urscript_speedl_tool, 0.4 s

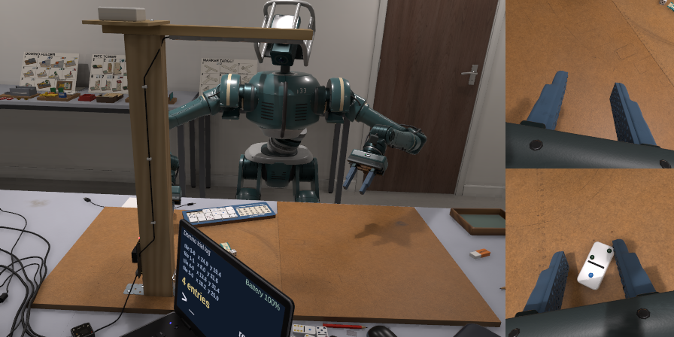R -265 610 1092, 0 69 -73, -100 -1 0, 46. L 326 491 1144, -49 65 -58, -77 0 64, 44. Base. Camera 646, 1 36 93, 100 -3 0

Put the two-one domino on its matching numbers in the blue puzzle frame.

speedl(in_tool([0.005, 0.001, -0.002, -0.50, -0.13, 0.51]), a=5) # right
rq_move(149) # right
speedl(in_tool([0.000, 0.000, 0.000, 0.00, 0.00, 0.00]), a=5) # left
rq_move(153) # left
set_base([0.000, 0.000, 0.000])
